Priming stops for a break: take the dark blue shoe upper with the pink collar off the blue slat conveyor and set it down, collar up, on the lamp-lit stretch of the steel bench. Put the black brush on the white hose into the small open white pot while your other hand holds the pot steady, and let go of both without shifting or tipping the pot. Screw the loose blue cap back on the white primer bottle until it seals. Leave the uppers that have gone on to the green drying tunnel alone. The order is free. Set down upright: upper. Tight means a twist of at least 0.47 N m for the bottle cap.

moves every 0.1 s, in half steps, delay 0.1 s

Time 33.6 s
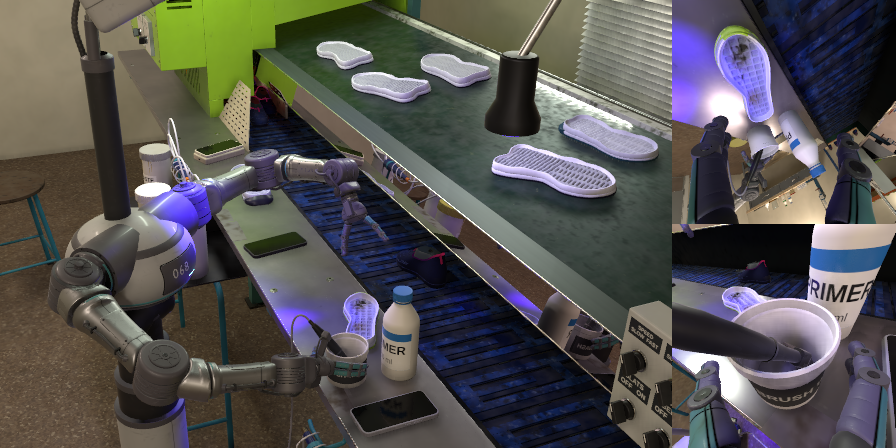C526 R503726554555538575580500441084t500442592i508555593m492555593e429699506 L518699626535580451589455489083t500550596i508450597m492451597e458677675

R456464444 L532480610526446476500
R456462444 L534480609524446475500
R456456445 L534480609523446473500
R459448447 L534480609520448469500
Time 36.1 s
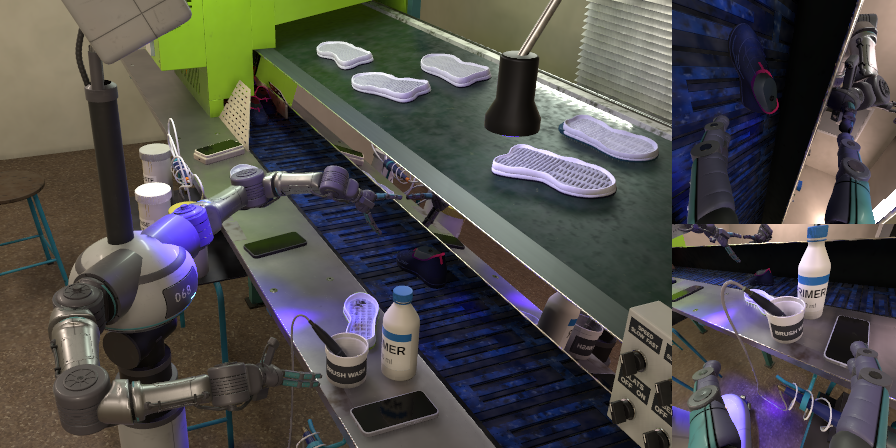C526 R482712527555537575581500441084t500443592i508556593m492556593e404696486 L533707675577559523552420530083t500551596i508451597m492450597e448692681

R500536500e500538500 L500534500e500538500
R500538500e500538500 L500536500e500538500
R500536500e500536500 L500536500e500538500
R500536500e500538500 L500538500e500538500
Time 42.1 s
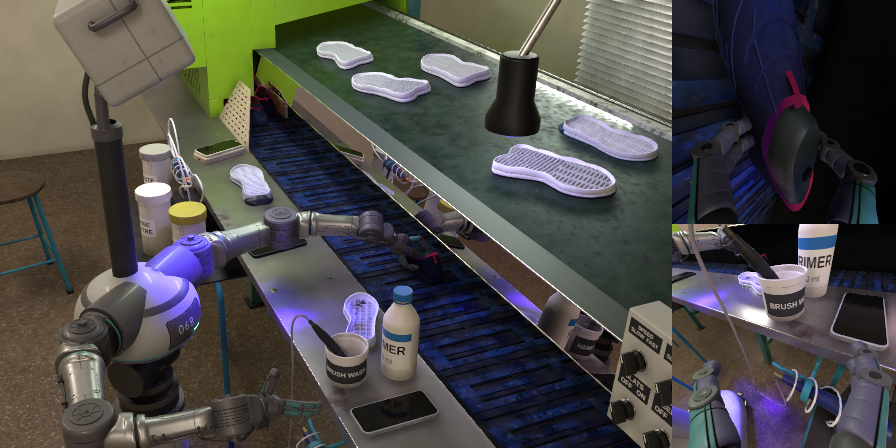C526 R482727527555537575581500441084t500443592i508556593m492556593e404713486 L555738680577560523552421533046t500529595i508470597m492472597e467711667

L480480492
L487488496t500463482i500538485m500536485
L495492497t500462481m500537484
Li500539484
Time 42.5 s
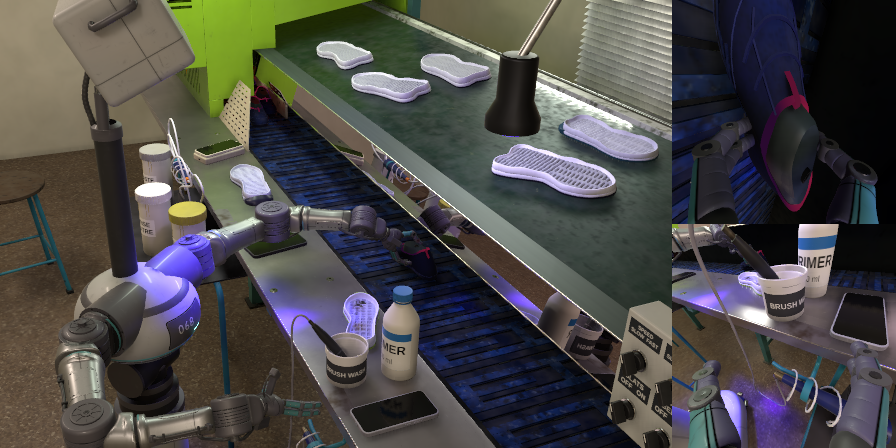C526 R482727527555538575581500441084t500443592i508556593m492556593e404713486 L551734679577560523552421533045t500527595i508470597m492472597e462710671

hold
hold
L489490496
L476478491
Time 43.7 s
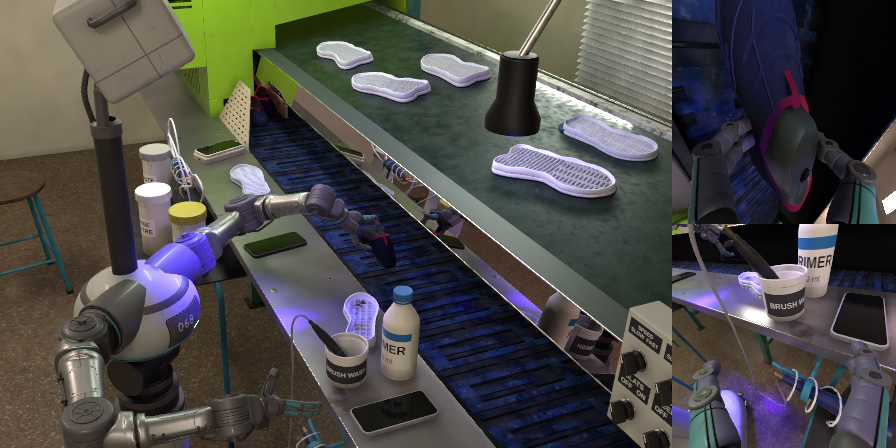C526 R482727527555538575581500441084t500443592i508556593m492556593e404712486 L523719668577563509560423523044t500527595i508470597m492472597e441711684

L384506468500566512500e413528513
L386508470498566511500
L394510472498562511500
L409512473500554510500
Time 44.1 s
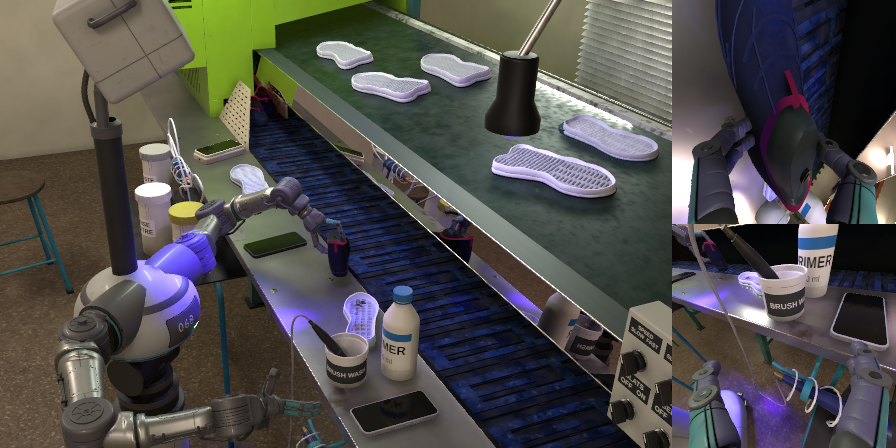C526 R482727527555537575581500441084t500443592i508556593m492556593e404712486 L498720661568569476570429494044t500527595i508470597m492472597e423717688

L433518479500542508500
L455524487499528504500
L476524495498514502500
L491520498
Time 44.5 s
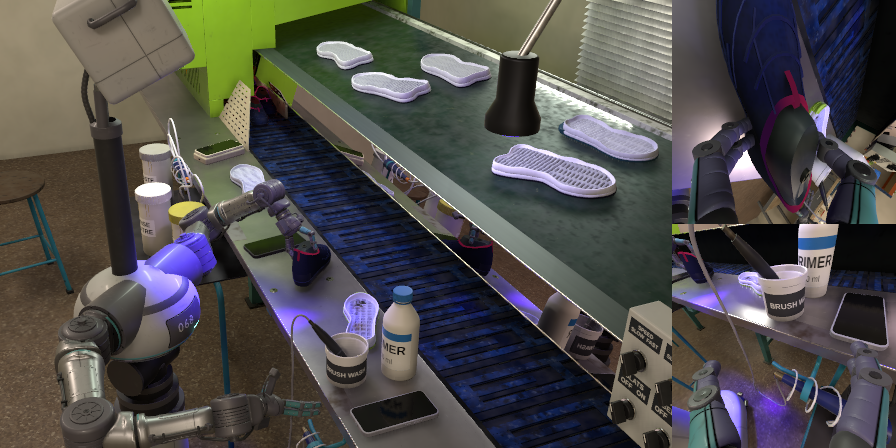C526 R482727527555537575581500441084t500443592i508556593m492556593e404712486 L483724657554572457568432472044t500527595i508470597m492473597e414722686

L498514500
L500508500
L502506500
hold
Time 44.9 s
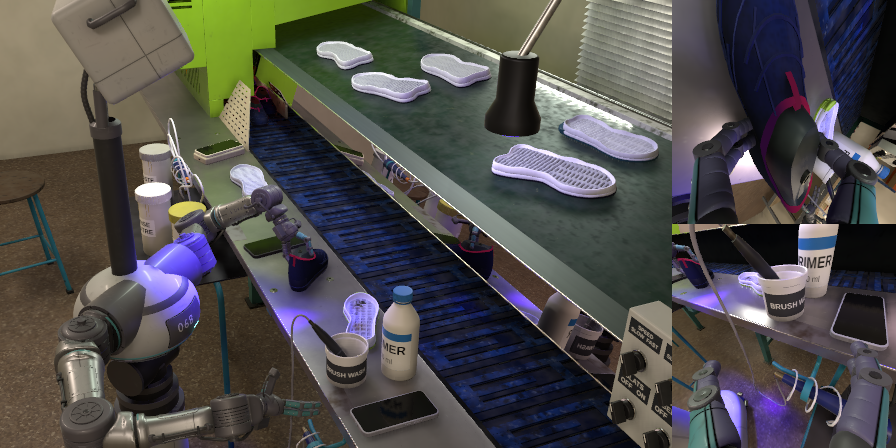C526 R482727527555537575581500441084t500443592i508556593m492556593e404712486 L482727657553572456568432471044t500527595i508471597m492473597e412724686

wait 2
L500502500t500470489i500529491m500528490
Lt500489499i500511499m500510499
Lt500501500i500499500m500499500
hold
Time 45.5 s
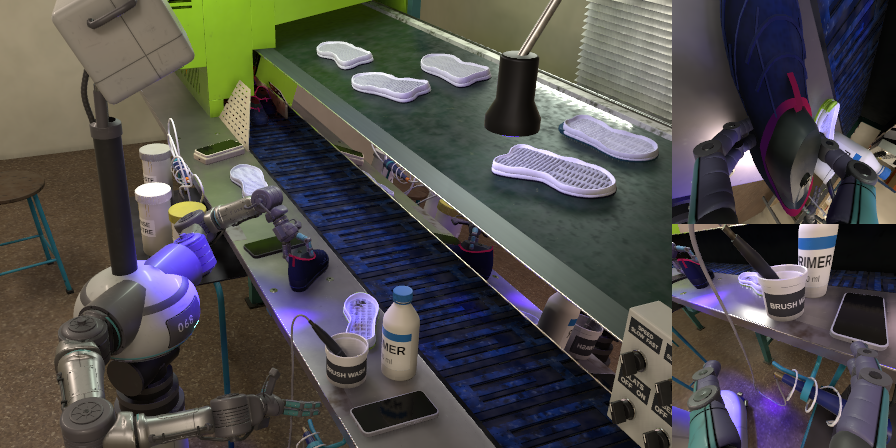C526 R482727527555537575580500441084t500443592i508556593m492556593e404712486 L482728657553572456568432471044t500528595i508472597m492474597e412724686

Lt500499500
Lt500498500i500501500m500501500
Lt500499500i500498500m500498500
Lt500503500i500494500m500493500
Lt500507501i500489500m500489500
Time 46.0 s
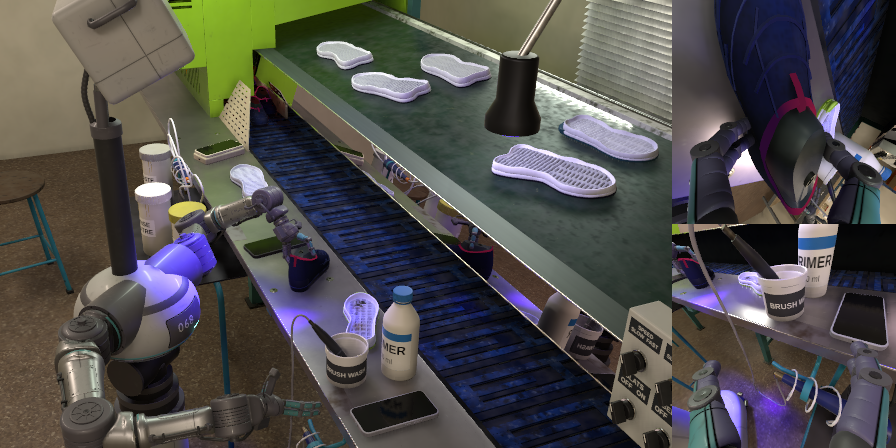C526 R482727527555537575580500441084t500443592i508556593m492556593e404712486 L482728656553572456568433471052t500533595i508469597m492471597e412724686

Lt500510501i500489500m500488500
Lt500513500i500489500m500489500
L498498502t500510500i500491500m500490500
L497490505t500505500
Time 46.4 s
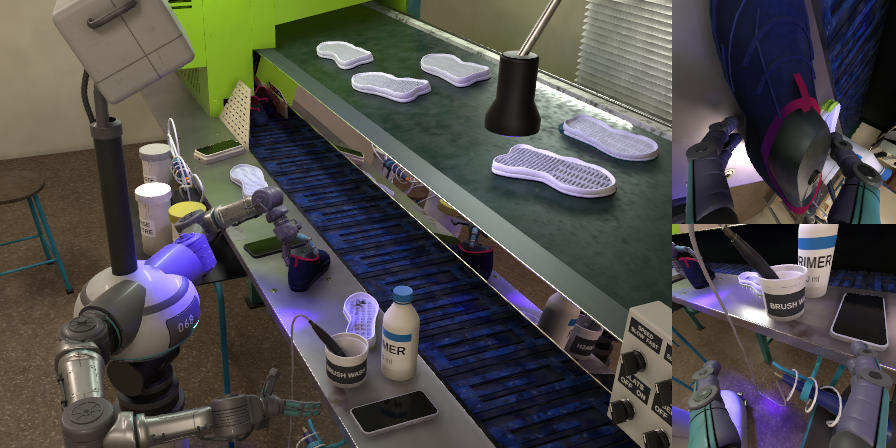C526 R482727527555537575580500441084t500443592i508556593m492556593e404712486 L482728656553572456568433471076t500544596i508456597m492458597e412724686

L491480508i500499500
L481460516
L470440524
L465430527
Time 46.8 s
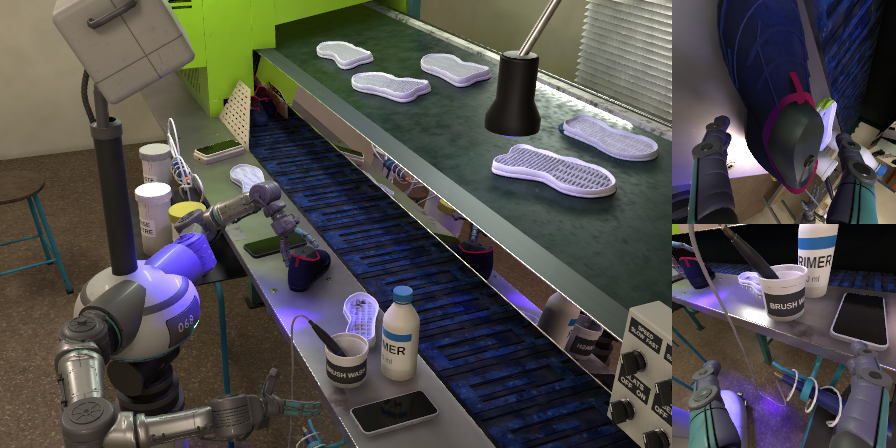C526 R482727527555537575581500441084t500443592i508556593m492556593e404712486 L480724658553572456568433471083t500549596i508452597m492451597e412723686

L465430527
L467438527e507480505
L472446524e507478505
L481460516e505482503
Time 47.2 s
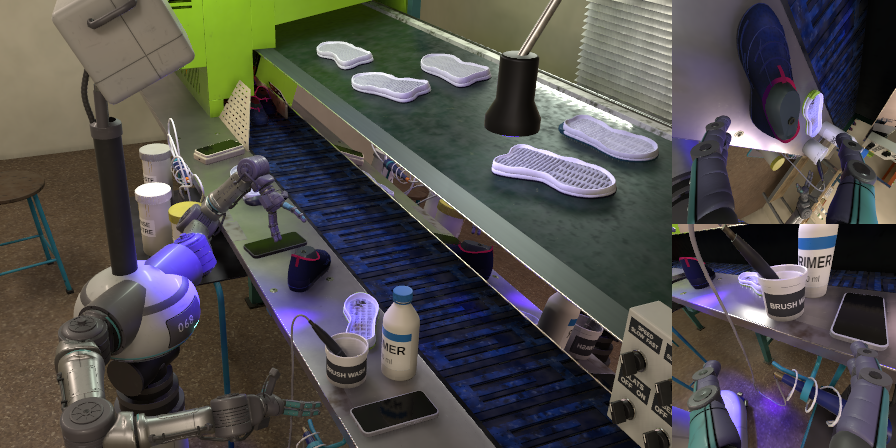C526 R482727527555537575580500441084t500443592i508556593m492556593e404712486 L473709664553572456568433471083t500549596i508452597m492451597e413720687

L487476509e504490501
L495488505
L498496502
hold
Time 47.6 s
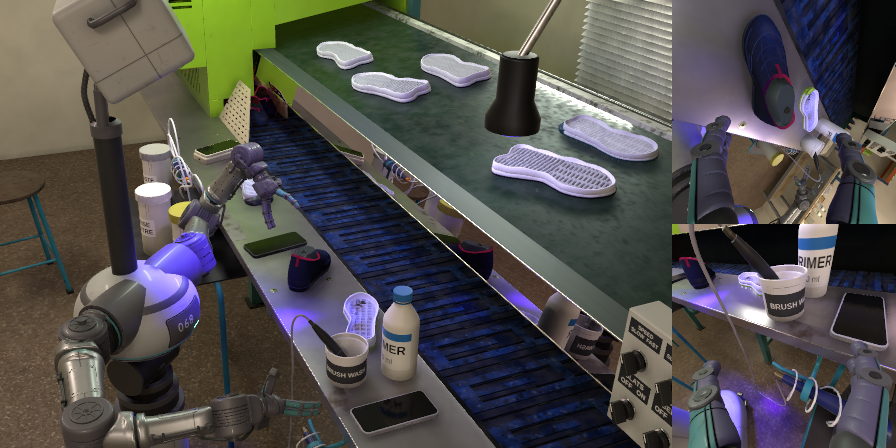C526 R482727527555537575581500441084t500443592i508556593m492556593e404712486 L470703667553572456568433471083t500549596i508452597m492451597e414717687

hold
hold
hold
hold
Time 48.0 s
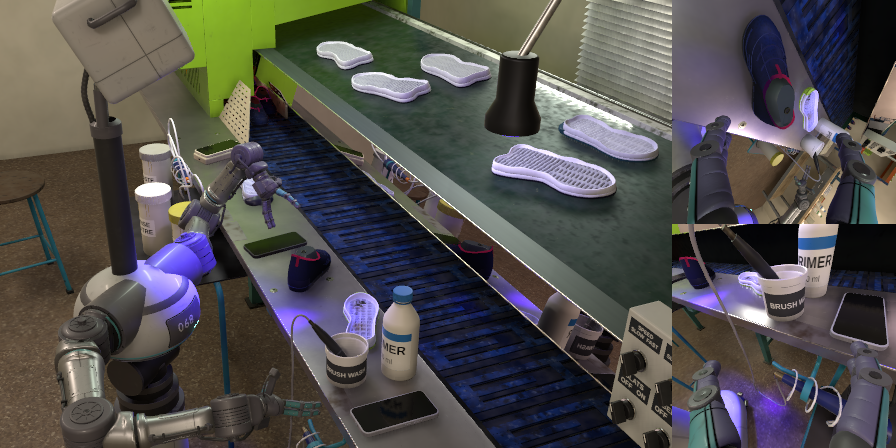C526 R482727527555537575581500441084t500443592i508556593m492556593e404712486 L470703667553572456568433471083t500549596i508452597m492451597e414717687

hold
hold
hold
hold
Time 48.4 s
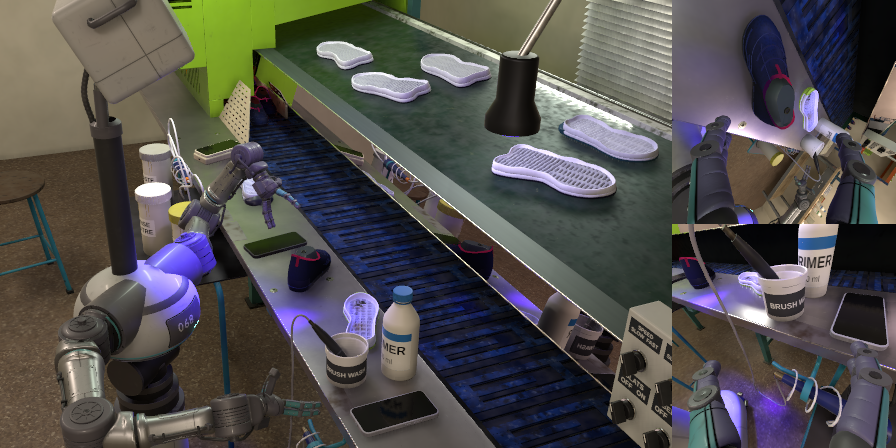C526 R482727527555537575581500441084t500443592i508556593m492556593e404712486 L470703667553572456568433471083t500549596i508452597m492451597e414717687

done
